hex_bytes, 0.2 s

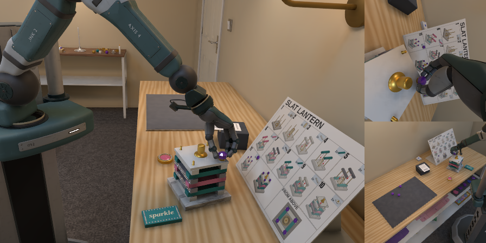R 131 394 713, 12 90 -42, 89 9 44, 24, tips 15 28 124, 22 67 125, 4 66 125. Base. Camera 545, 2 39 92, 100 -5 0

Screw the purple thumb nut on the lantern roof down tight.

800800800800800800D6B80A86C7E27F47DA7F58007DA801800800800
